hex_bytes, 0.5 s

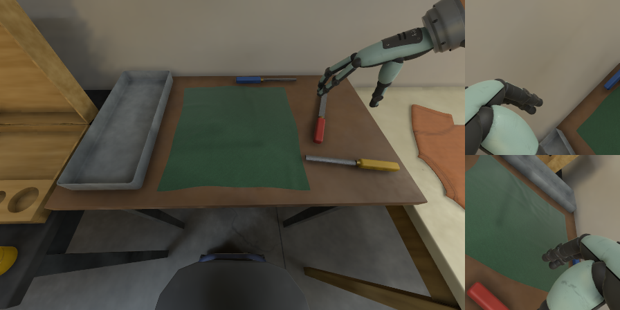R 230 206 261, 0 100 0, -93 0 37, 81, tips 13 -10 103, 18 89 104, 3 90 105. L -94 9 278, 0 100 0, 0 0 -100, 81, tips 13 10 103, 18 -89 104, 3 -90 105. Base. Head 0 39. Camera 320, 0 86 51, 100 0 0

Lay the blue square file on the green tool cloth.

7DF80F86480080080065A8038FD8117FF6F68118016ED8009A6607AB78967F87FC65D8037038117FF90B811801913800800800800800800
